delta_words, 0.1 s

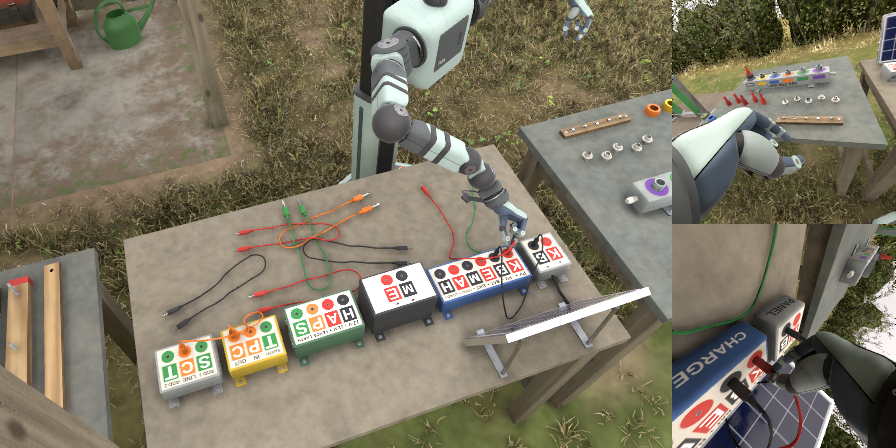R 463 1144 759, 0 60 -80, 96 21 16, 0, tips 12 30 105, 16 45 105, 6 38 53, -9 36 47. L 748 988 1447, -32 84 -44, -82 -1 57, 14, tips 13 -20 104, 13 -58 105, 6 -37 62, -9 -34 55. Base. Camera 1238, 0 81 58, 100 0 0

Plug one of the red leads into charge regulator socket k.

R left 2 near 1 tipleft 1 open 1t503519493i501484493m500500500r500499500 L up 1 near 1 tipaway 0 close 1t500500500i500500500m499500500r500500500
